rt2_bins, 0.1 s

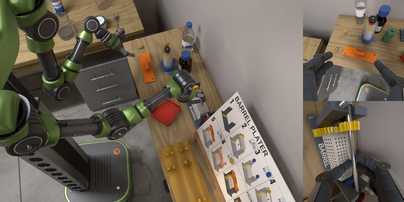R 707 66 129, 63 12 -77, 75 14 64, 5, tips 0 -11 146, 12 12 147, -12 12 146. L 379 383 216, 54 29 -79, 31 -94 -13, 92, tips 0 56 145, 12 -54 146, -12 -54 146. Base. Camera 492 -590 1356, -2 49 -87, 99 -9 -7

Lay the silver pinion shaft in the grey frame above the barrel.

0 128 128 128 128 128 128 255 128 128 128 128 128 128 128 128 128 128 128 128 128 128 128 67 128 128 128 128 128 128 128 128 128 128 128 128
